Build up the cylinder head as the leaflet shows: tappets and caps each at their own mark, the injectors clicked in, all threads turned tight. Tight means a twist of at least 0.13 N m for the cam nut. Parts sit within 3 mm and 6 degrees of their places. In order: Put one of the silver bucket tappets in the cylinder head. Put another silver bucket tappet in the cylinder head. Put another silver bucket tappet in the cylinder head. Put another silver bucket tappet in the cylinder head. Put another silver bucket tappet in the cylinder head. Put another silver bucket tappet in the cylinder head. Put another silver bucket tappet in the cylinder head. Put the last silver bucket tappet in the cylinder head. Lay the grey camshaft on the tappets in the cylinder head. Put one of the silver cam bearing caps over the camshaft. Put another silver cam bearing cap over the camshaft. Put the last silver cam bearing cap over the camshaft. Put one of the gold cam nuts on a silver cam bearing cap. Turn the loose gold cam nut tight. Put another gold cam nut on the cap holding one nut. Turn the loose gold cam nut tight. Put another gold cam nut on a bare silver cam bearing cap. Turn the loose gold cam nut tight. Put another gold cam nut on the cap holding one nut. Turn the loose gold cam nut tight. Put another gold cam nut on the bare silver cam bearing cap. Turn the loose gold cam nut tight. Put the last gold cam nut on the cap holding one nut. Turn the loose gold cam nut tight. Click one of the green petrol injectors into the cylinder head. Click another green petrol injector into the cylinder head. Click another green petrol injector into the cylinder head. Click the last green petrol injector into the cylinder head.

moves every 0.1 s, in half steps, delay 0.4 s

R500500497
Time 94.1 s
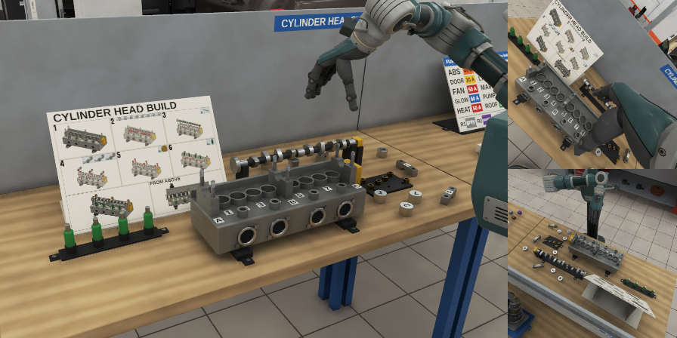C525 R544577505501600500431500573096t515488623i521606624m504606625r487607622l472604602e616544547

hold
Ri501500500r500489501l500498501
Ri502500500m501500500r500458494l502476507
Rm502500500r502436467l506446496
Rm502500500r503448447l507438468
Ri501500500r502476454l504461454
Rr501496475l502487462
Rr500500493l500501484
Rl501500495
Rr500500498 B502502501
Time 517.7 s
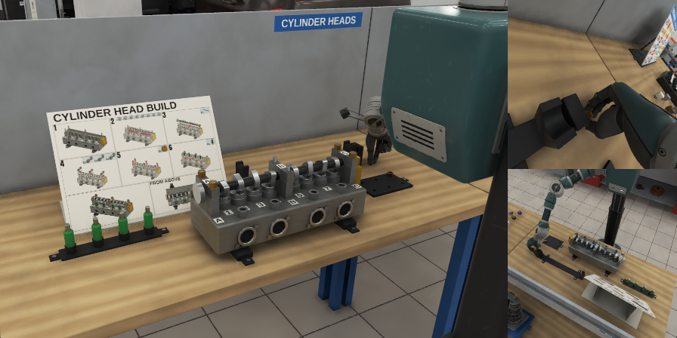C525 R603660617500600500545500589008t514533624i525559626m506555625r490541563l479540557e626562536

R487396477500492500500
R473396459500482500500t503511497r499501498l500501498e550426497
R458408441500472500500t504512496i498491497m500497498r499501498l500501498
R447428423500464500500t504514496m500496498
R439448412499460499500t504513496i497490497r500501499l500501499
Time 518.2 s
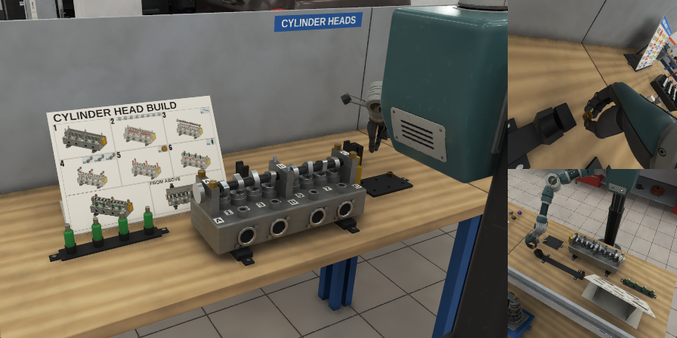C525 R603646617500600501544500590008t514533624i525558626m506554625r491540559l479540554e634552537

R434462409499458499500r500502499
R431470406500456500500i497489496
R430472404500456500500
R433472404500458500500t502511496i498490496m500498499
R433472404500458500500t503513496i498489496
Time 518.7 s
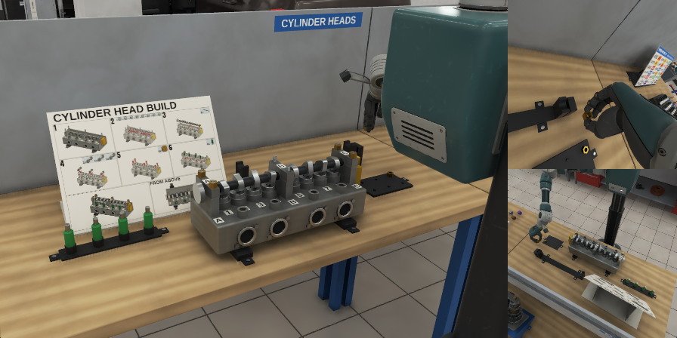C525 R593626602500600501522499598008t515534624i525559626m506554625r490541556l478541551e647537534

R433472404499458501500t502509498i498491497m501500500
R433470404499456501500e493482501
R433472404499456499500t503510498m500499500e483480505
R431472406500456500500e479480506
R431472406500458500500
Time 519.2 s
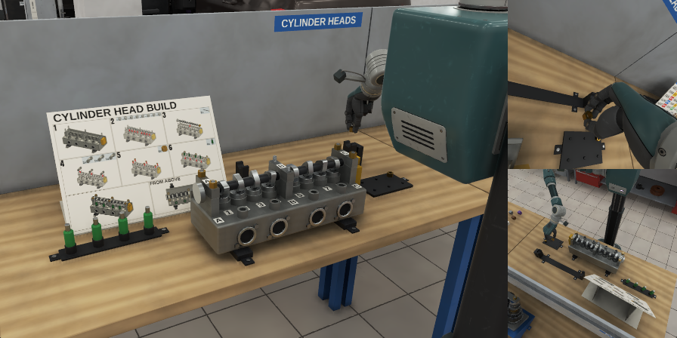C525 R575619579500600501485499599008t515533624i524558626m506554624r490543556l478542551e651533533

R433472404500458500500t502509497
R433472404500458500500
R431472403500458500500
R433470404500458500500e447476508
R433472404500456500500e445472508
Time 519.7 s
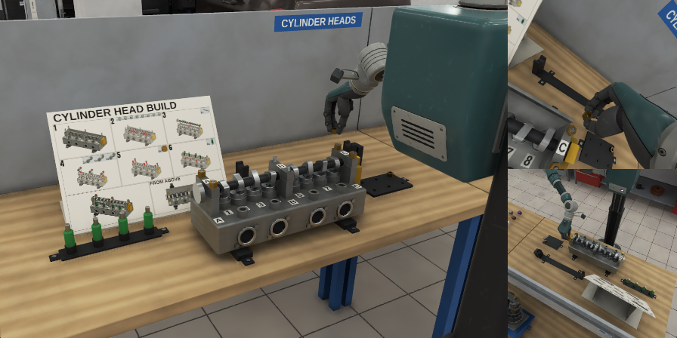C525 R558612556500600501449500586008t515533625i524559626m506554625r490543556l478542551e647529534

R433474404500460500500
R433474404500466500500
R438490413497476500500
R449518427497486500500
R465544451500494500500
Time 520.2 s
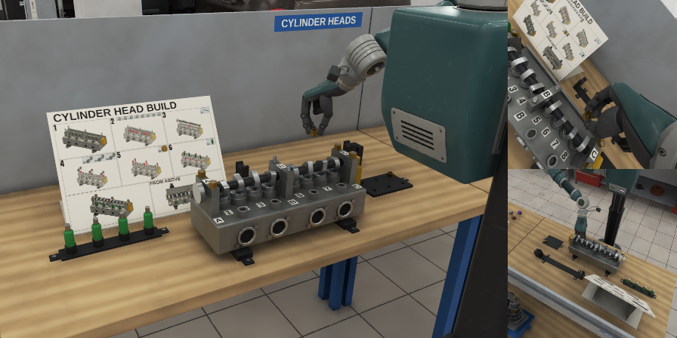C525 R541605533500600501421500561008t515533624i524559626m506554625r490543556l478542551e634523536

R484554474
R496548490
R500536497
R500520497
R499508499
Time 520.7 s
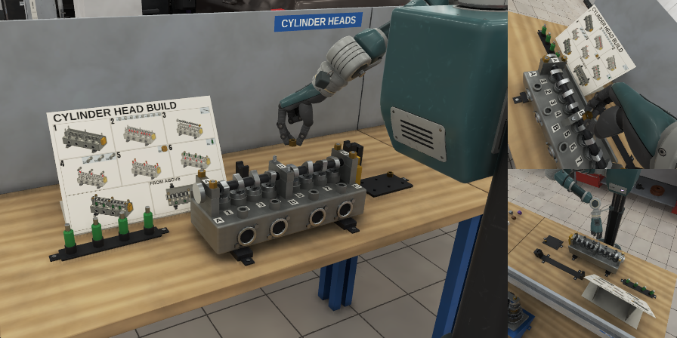C525 R527606514500600500411500545008t515533624i524559626m506554625r490543556l478542551e617524538

hold
hold
hold
hold
hold
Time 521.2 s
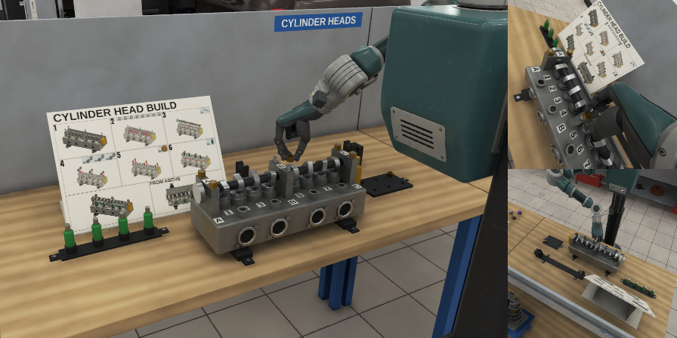C525 R526614513500600500411500545008t515533624i524559626m506554625r490543556l478542551e614531539

R499500496
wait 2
R497508500e497500500
R496516504
R496518504
R497516500
R499514499
R500514497
R500512497
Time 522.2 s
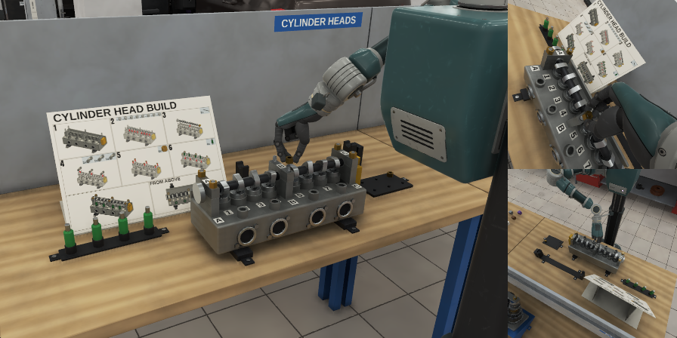C525 R526615514500600501411500545008t515533624i524559626m506554625r490543556l478542551e614531539

R500510497
hold
Rt503511497i498490496
Rt503512497i498489496
Rt503514496
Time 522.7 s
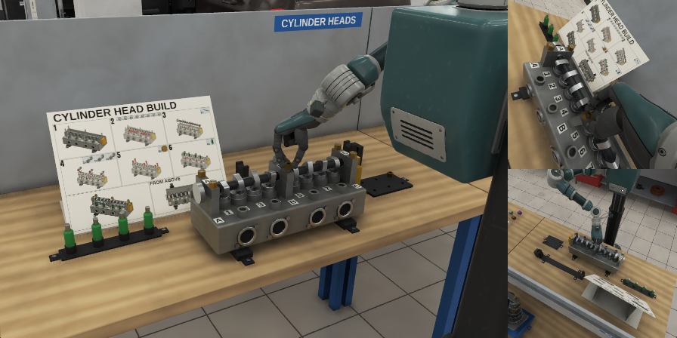C525 R526619514500600500411500545008t515533624i524559626m506554625r490543556l478542551e613534539

R500502497i497489496
R500502497500506500500
R500502497500516500500
R500502497500538500500
R500502497500562500500
R500504497499586499500e434534491
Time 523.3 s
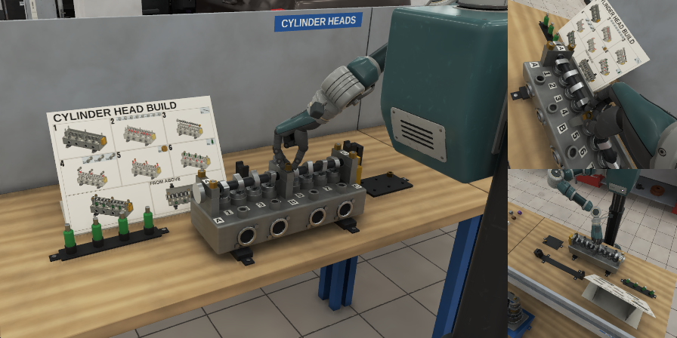C525 R526620514500600500411500545008t515533624i524558626m506554625r490543556l478542551e613535539

R499504496499606499500
R499504496500616500500
R499502496500620500500
R499504496499620499500e415538467
R497504494499620499500e409496464
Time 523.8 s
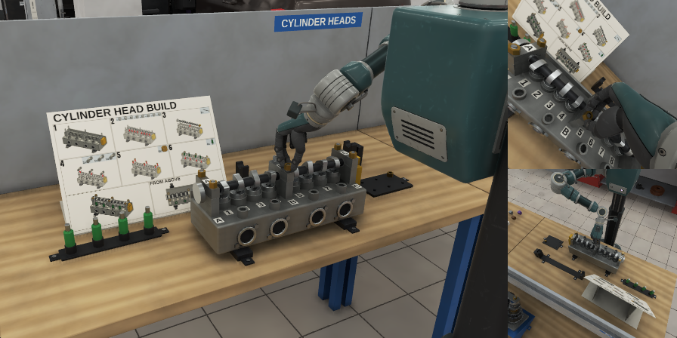C525 R526620514500600500442500582008t514533624i524558626m506554625r490543556l478542551e606540538

R497504494500620497500t506514496m500498499e412458464
R496502496501622499500e428464466
R494502497500622500500
R496502498499620501500
R496502498497620500500t508513496m500496498
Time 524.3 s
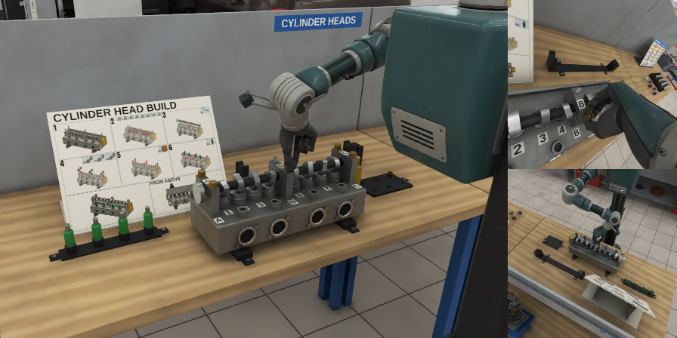C525 R526620513499600500540501592008t512533624i524557626m506555625r490543556l478542551e584548532

R494502500499620499500
R494502500500622500500
R494502503500622500500
R496502504499622501500
R497500506499620501500
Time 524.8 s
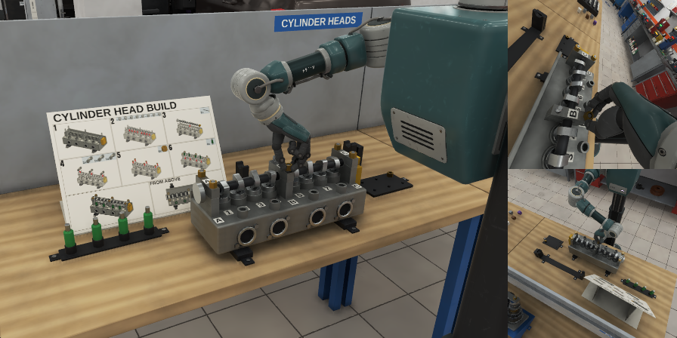C525 R526620512500600500599500512008t513534624i524558626m506556625r490543556l478542551e575549527

R498500504499620501500
R500500506499620501500
R500500506501622501500
R500500506501622501500
R501498504499622501500t505511497
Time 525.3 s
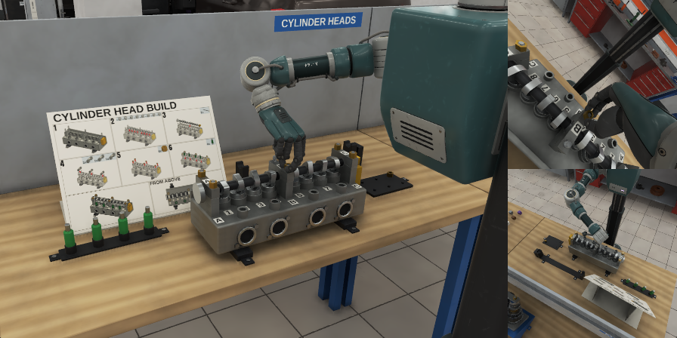C525 R525620512500600500562500421008t514534624i524559626m506556625r490543556l478542551e583557529

R503498506499622501500
R501498504499616501500
R503498503500604503500
R501498501500592503500
R500498500500568503500e538478503
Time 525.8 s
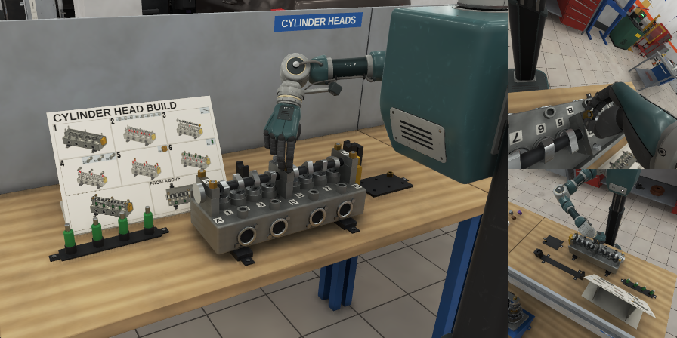C525 R525620513501600500463500407008t515534624i524560626m506555625r490543556l478542551e607561536

R500498500500542503500
R500498497501526501500t502511497m500499500
R496498493500520500500e515550486
R499498496500520500500t501511496i497486495e518614461
R500498497500520500500e515654437
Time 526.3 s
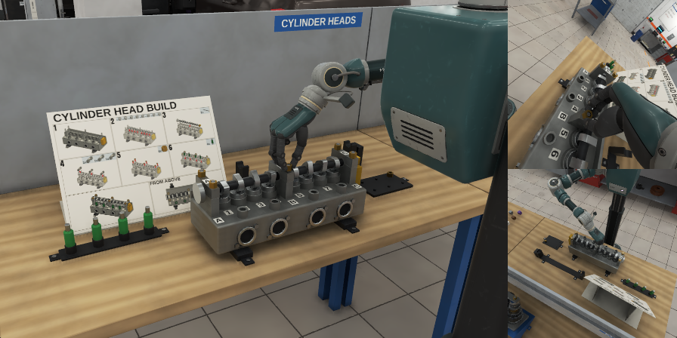C525 R525620514500600500409500458008t517534624i524560626m506554625r490543556l478542551e625558537

R501498501503522500500e503648424
R503498503501522499500e491624423
R503500503500516500500e492576447
hold
hold
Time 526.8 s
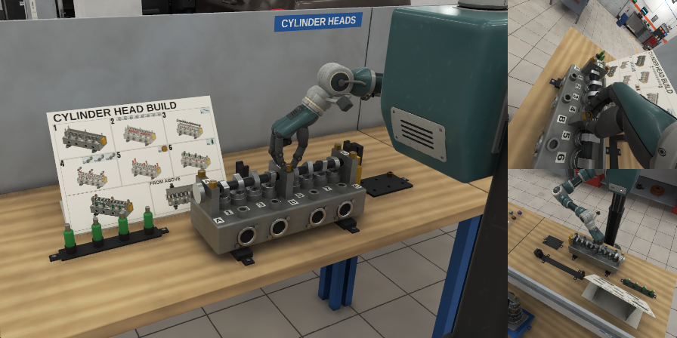C525 R525620513500600500403500475008t515533624i524559626m506554625r490543556l478542551e629575530

hold
Rt501506499i499493498
R501498501501498499500t500501500i500499500m500499500
R501500501501496499500t500499500i500501500m500501500
R500502500501492499500t500498500i499501500m500502500
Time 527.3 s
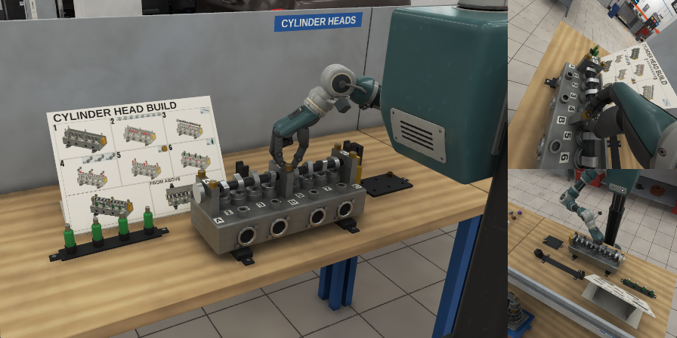C525 R525620513500600500401500484008t516534624i524560626m506554625r490543556l478542551e627593519

R499502499500482500500t500497500i499500499m500503500
R499500496500468500500t500496500i499500499m500504500
R497500497500446500500t499492500i499506498m500511500r500499502l500499501
R496500496503424500500t499492500i499507498m500512500r500498506l501498505
R497498497503404500500t499495500i500507498r500499505l500499503
R496498496501390499500i501502500r500499503l501498506
